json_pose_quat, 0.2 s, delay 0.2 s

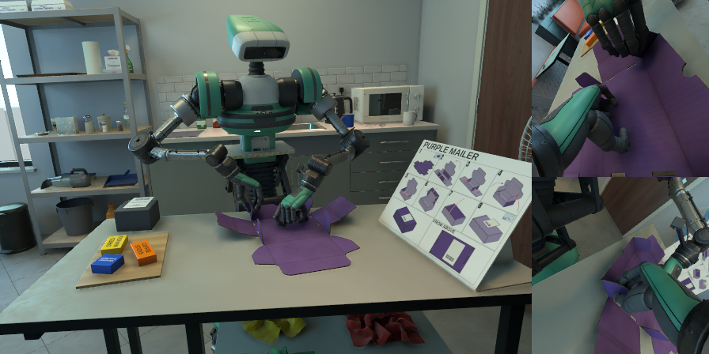R 321 -118 45, 17 -2 -98, -9 100 -4, 0, tips 18 44 122, 23 56 124, 4 55 124, -12 53 120, -28 56 109. L 413 0 -1, 1 0 -100, -17 98 0, 29, tips 16 -16 107, 16 -78 107, 7 -43 74, -10 -40 66, -21 -39 60. Base. Camera 1439 -339 456, -94 24 -25, 26 97 -5
{"right": {"position": [0.321, -0.118, 0.045], "rotation": [0.086, -0.045, 0.995, -0.014], "gripper": 0.000, "thumb": [0.018, 0.044, 0.122], "index": [0.023, 0.056, 0.124], "middle": [0.004, 0.055, 0.124], "ring": [-0.012, 0.053, 0.120], "little": [-0.028, 0.056, 0.109]}, "left": {"position": [0.413, 0.000, -0.001], "rotation": [0.007, -0.087, 0.996, -0.001], "gripper": 0.029, "thumb": [0.016, -0.016, 0.107], "index": [0.016, -0.078, 0.107], "middle": [0.007, -0.043, 0.074], "ring": [-0.010, -0.040, 0.066], "little": [-0.021, -0.039, 0.060]}, "base": [0.000, 0.000, 0.000]}

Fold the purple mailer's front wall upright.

{"right": {"position": [0.338, -0.120, 0.042], "rotation": [-0.065, -0.039, 0.997, 0.003], "thumb": [0.019, 0.072, 0.107], "index": [0.019, 0.036, 0.115], "middle": [0.005, 0.050, 0.122], "ring": [-0.012, 0.050, 0.119]}, "left": {"position": [0.412, 0.001, -0.011], "rotation": [0.003, -0.084, 0.996, -0.002], "gripper": 0.031, "thumb": [0.015, -0.014, 0.107], "index": [0.016, -0.078, 0.108], "little": [-0.021, -0.039, 0.059]}}
